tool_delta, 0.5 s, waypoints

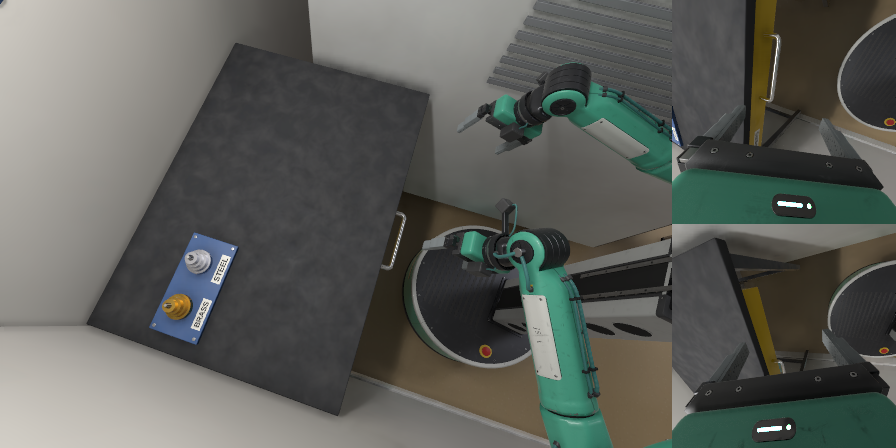R 360 689 435, -33 94 10, 89 34 -29, 110. L 257 717 148, -40 91 14, 86 42 -29, 110. Base. Camera 1606, 0 96 30, 100 0 0

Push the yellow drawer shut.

done
